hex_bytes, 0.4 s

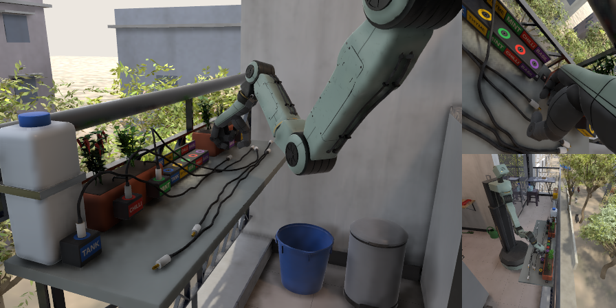R 9 329 1172, 18 98 11, -92 13 36, 19, tips 22 29 129, 23 83 131, 8 52 90, -13 48 80. Base. Camera 371, 0 28 96, 100 0 0

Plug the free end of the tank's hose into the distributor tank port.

7C089981C67F51D855E128008008008037E4804800800800800800800800800800
